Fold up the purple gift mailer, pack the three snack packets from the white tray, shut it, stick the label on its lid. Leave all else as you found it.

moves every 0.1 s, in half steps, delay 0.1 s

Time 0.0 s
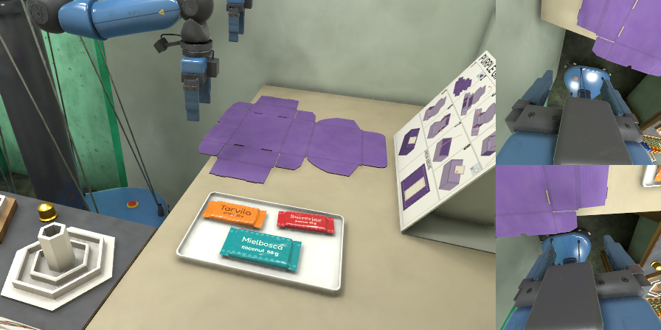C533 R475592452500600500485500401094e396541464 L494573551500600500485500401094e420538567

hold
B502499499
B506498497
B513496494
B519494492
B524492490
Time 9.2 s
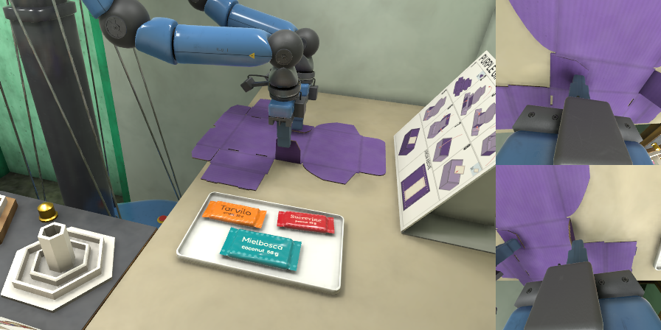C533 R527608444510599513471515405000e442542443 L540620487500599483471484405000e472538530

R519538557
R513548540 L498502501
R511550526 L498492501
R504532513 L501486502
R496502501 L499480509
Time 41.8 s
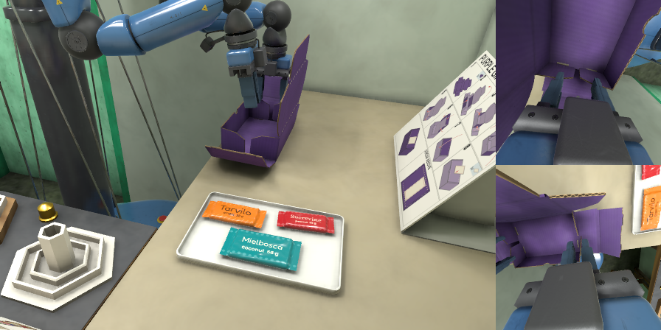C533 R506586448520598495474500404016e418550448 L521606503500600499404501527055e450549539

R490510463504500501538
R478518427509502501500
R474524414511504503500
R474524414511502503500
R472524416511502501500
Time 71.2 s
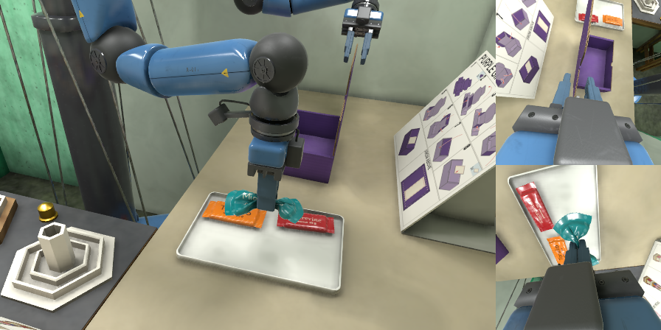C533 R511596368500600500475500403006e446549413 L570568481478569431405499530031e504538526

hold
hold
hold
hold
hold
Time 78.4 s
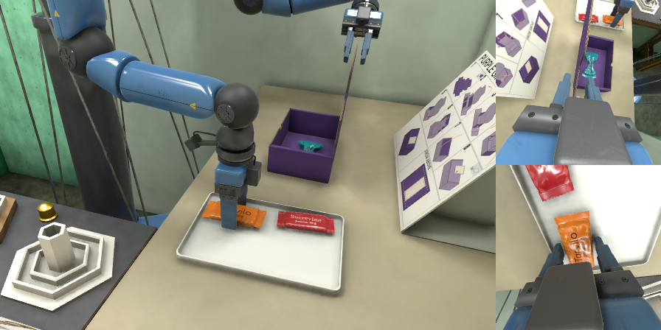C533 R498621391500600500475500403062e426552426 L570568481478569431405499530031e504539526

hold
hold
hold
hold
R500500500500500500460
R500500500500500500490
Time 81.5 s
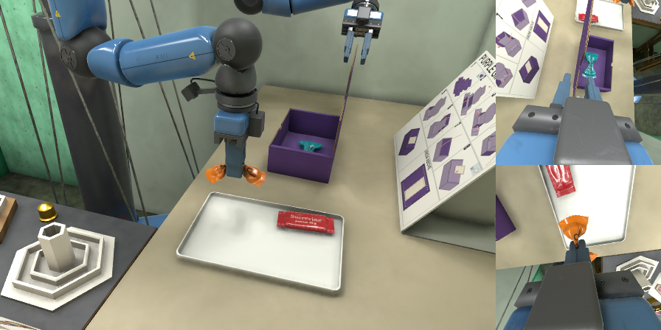C533 R498596391500600500475500403005e427552426 L570568481478569431405499530031e504539526

hold
hold
hold
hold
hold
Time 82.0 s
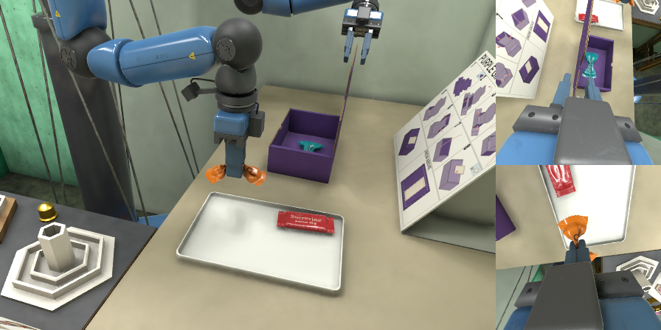C533 R498596391500600500475500403005e427552426 L570568481478569431405499530031e504539526

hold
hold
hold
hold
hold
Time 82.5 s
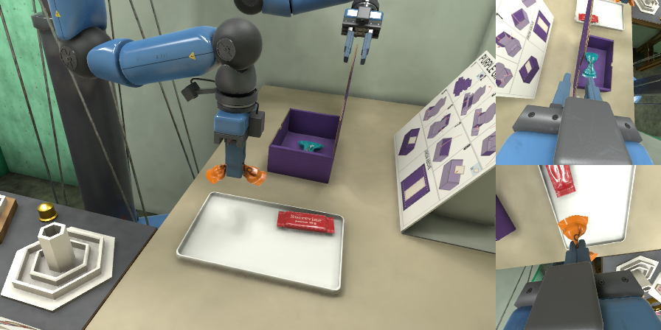C533 R498596391500600500475500403005e427552426 L570568481478569431405499530031e504539526

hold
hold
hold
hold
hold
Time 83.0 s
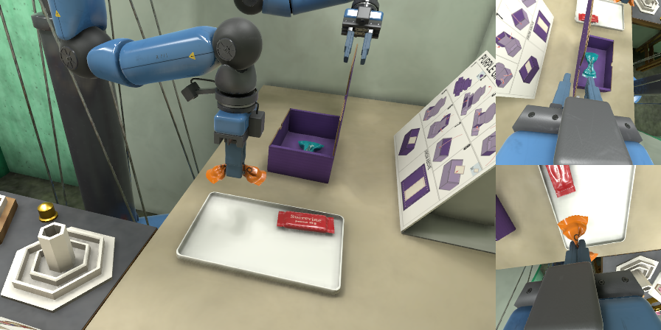C533 R498596391500600500475500403005e427552426 L570568481478569431405499530031e504539526

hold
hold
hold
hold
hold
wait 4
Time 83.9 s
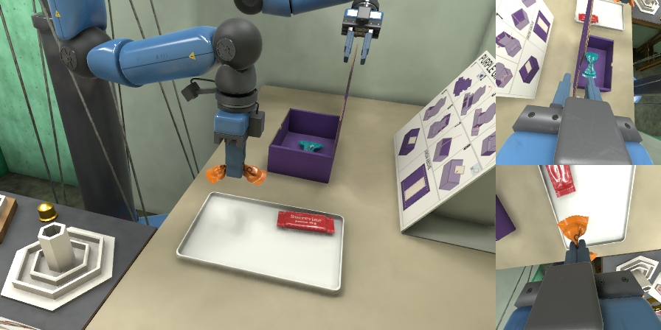C533 R498596391500600500475500403005e427552426 L570568481478569431405499530031e504539526

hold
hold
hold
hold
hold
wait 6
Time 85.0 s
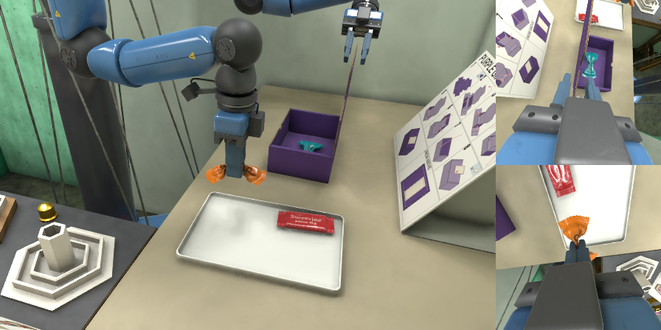C533 R498596391500600500475500403005e427552426 L570568481478569431405499530031e504539526

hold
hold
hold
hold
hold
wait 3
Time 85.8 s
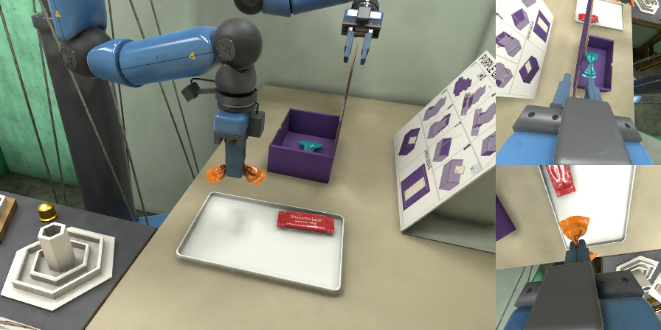C533 R498596391500600500475500403005e427552426 L570568481478569431405499530031e504539526

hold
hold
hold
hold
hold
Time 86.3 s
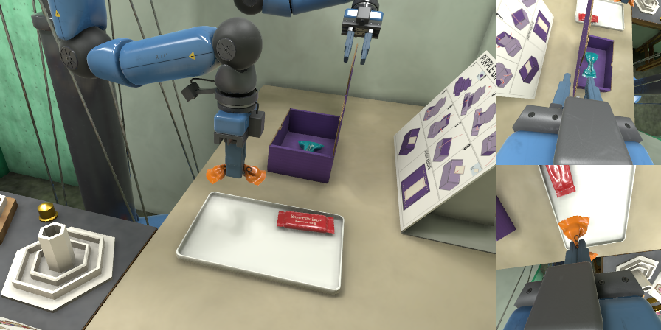C533 R498596391500600500475500403005e427552426 L570568481478569431405499530031e504539526

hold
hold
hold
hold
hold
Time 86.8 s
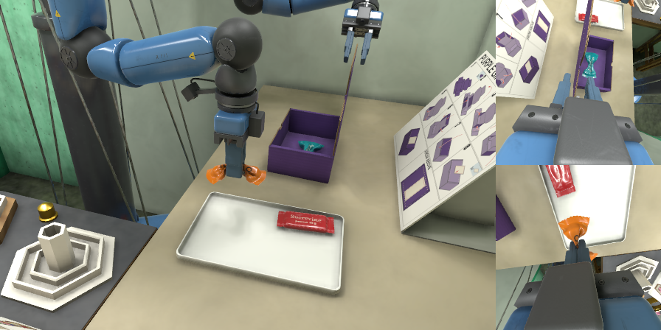C533 R498596391500600500475500403005e427552426 L570568481478569431405499530031e504539526

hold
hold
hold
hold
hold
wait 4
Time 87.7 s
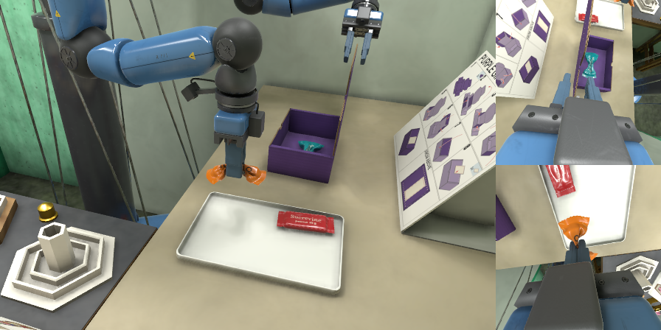C533 R498596391500600500475500403005e427552426 L570568481478569431405499530031e504539526

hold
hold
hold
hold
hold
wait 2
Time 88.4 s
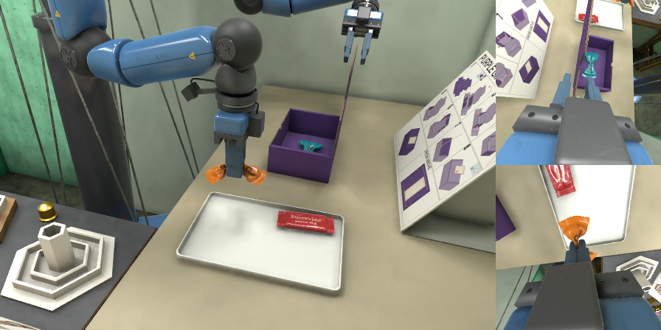C533 R498596391500600500475500403005e427552426 L570568481478569431405499530031e504539526

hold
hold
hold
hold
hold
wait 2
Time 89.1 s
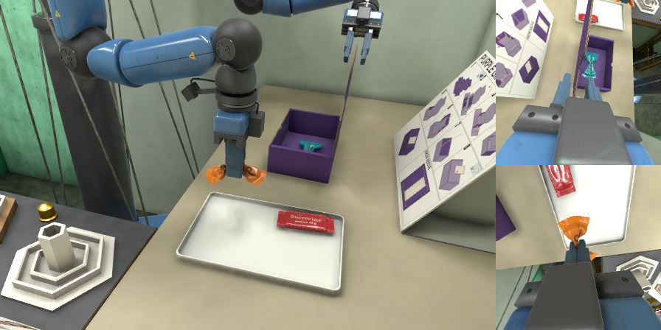C533 R498596391500600500475500403005e427552426 L570568481478569431405499530031e504539526

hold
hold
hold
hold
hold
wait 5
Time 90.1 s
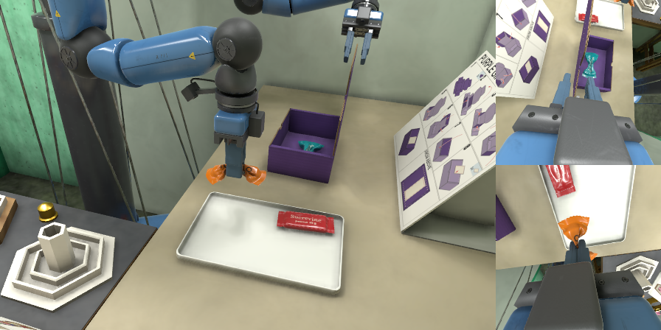C533 R498596391500600500475500403005e427552426 L570568481478569431405499530031e504539526

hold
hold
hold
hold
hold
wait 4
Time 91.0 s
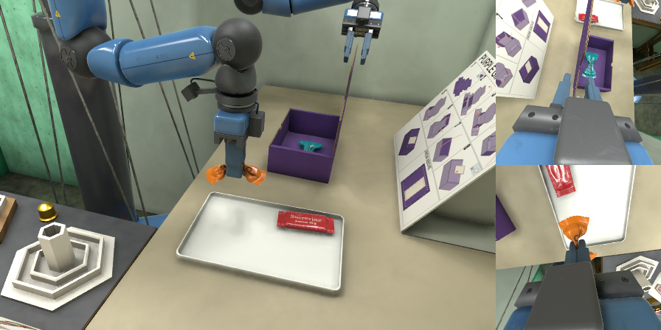C533 R498596391500600500475500403005e427552426 L570568481478569431405499530031e504539526

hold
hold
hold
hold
R525498536500474500500
R550496574497448499500
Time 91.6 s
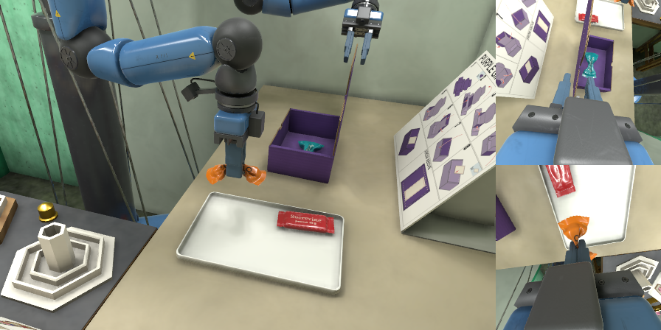C533 R499596392500600500477500403005e428552425 L570568481478569431405499530031e504539526

R559496588497442499500
R559496588499442498500
R560496586499440498500
R558496586499440498500
R556498587499440498500
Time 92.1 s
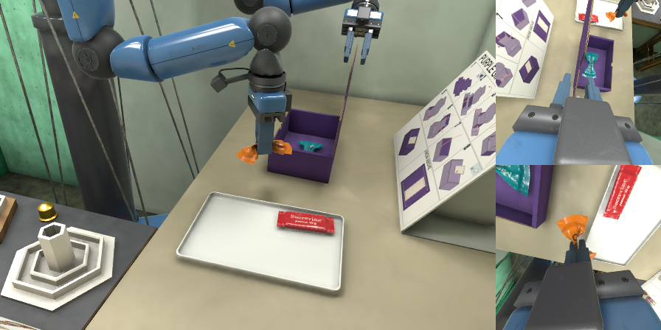C533 R513595414502600498527497404005e434552425 L570568482478569431405499530031e504539526

R557500589499440496500
R557502591497440497500
R555502589497440499500
R553504590499440498500
R552508586499442498500
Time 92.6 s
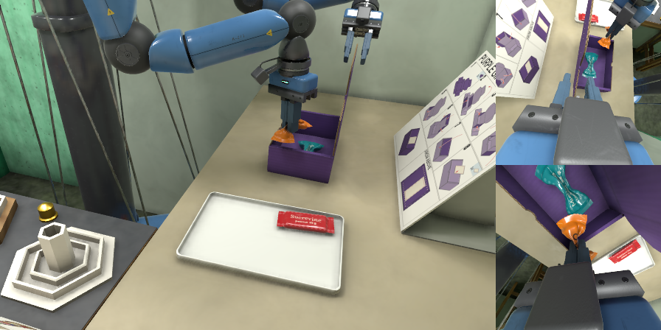C533 R529596438504600497575495434005e448550429 L570568481478569431405499530031e504539526

R545528573499450498500
R533550556499462498500
R519566532499478498500
R506570511
R500560500
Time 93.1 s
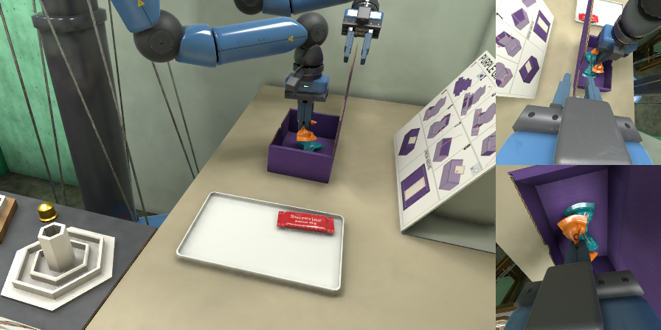C533 R540606456506600498595494470005e459546435 L570568482478569431405499530031e504539526

R499544498
R499524498
hold
hold
hold
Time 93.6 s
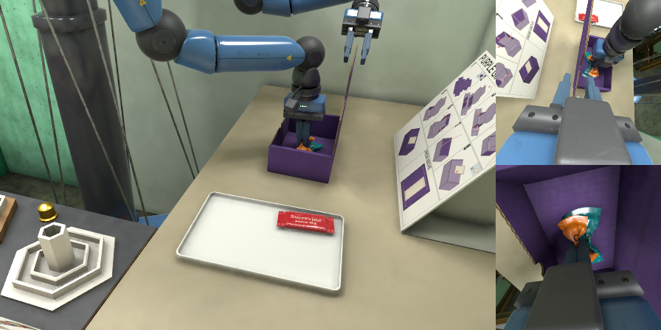C533 R540616456507600498595493470005e460546435 L570568481478569431405499530031e504539526

R500500500
hold
R500500500500500500540
R498498501500500500540
R500496500500500500540
R500496500500500500540
R500480500502500499535
R499436496
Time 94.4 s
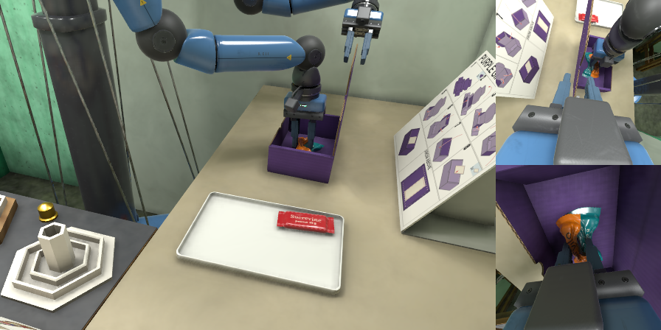C533 R540616456506600498595493470036e460546435 L570568482478569431405499530031e504539526

R495404485500506500500
R486416458501526502500
R474446428501544502500
R467472406503556503500
R467488393503562503500
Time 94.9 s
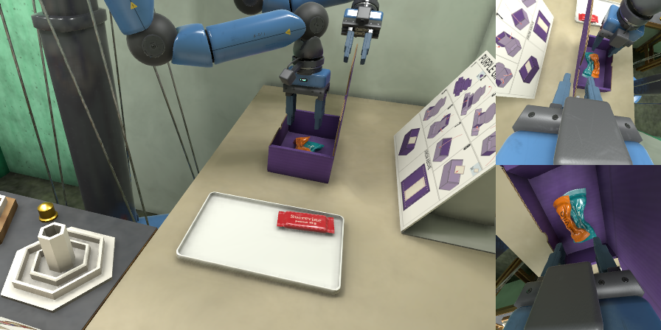C533 R537597447506600498588493453056e455548431 L570568482478569431405499530031e504539526

R467494389501564504500
R471498387501566504500
R481504386503566503500
R491508385503566501500
R500512386501564502500
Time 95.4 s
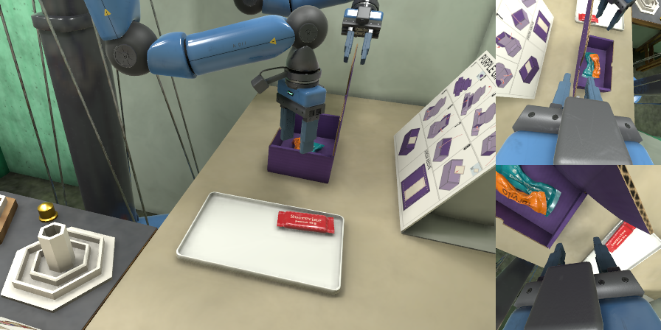C533 R529596416503600499545498411056e449550424 L570568481478569431405499530031e504539526

R505518387501564504500
R507526392501562504500
R506536410501552502500
R504558448500530500500
R500564481
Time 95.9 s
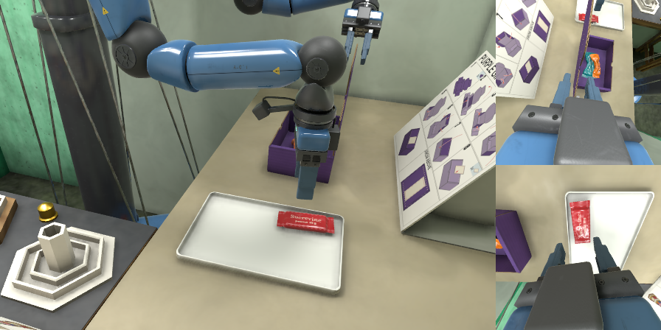C533 R530602387500600501489501401056e455547415 L570568481478569431405499530031e504539526

R501538496
R500510500
hold
hold
R500530500
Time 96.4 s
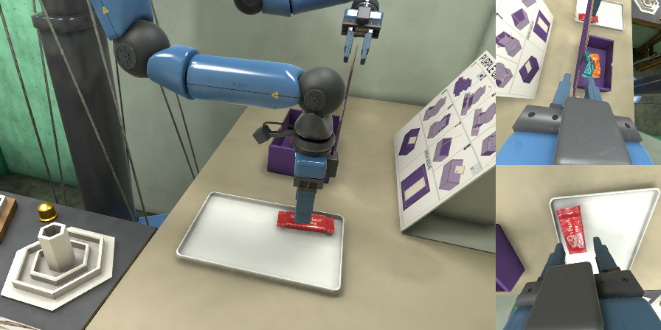C533 R530611385500600500485500401056e456547414 L570568482478569431405499530031e504539526

R501558502
R501548502
R500524500
R500508500
R498502501
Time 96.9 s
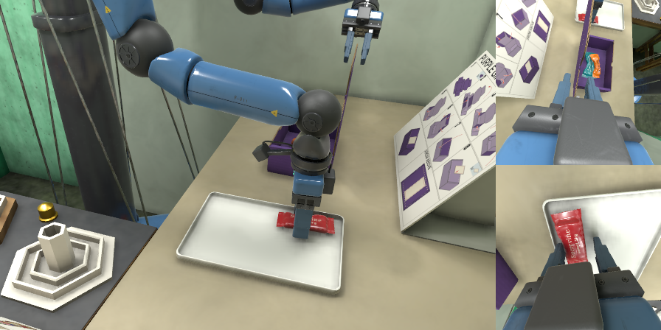C533 R530621385500600500485500401057e457546414 L570568481478569431405499530031e504539526

hold
hold
hold
R500500500500502500460
R500500500500502500460
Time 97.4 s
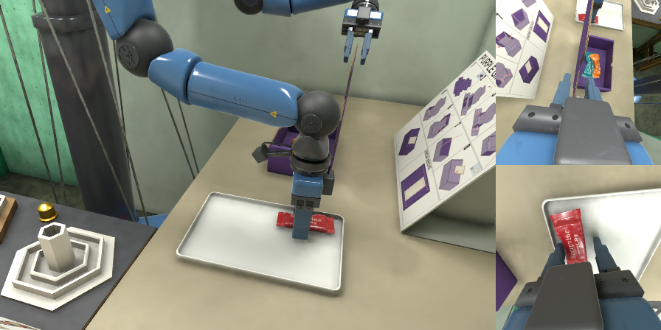C533 R530621385500600500485500401056e457546414 L570568481478569431405499530031e504539526

R500500500500500500460
hold
R499500498500500500460
hold
R500500500
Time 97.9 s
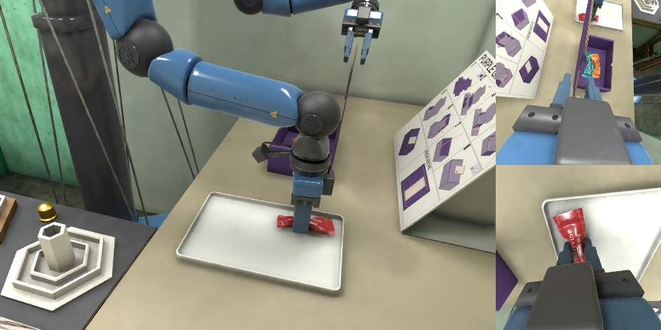C533 R530621385500600501484501401019e457546414 L570568482478569431405499530031e504539526

R500500500498500501497
hold
hold
R500494500
R500468500
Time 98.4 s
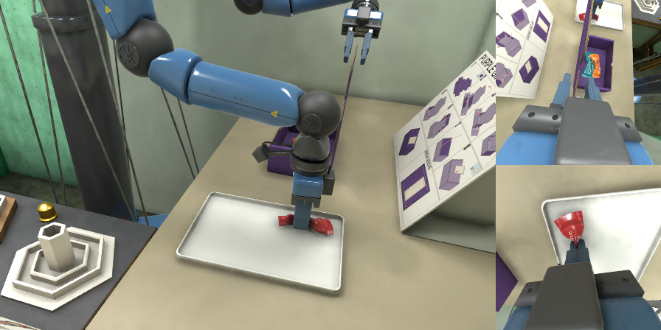C533 R530621385500600500484500401003e457546414 L570568482478569431405499530031e504539526

R498440501500500500509
R498426501
R500424500
R500426500
R500432500
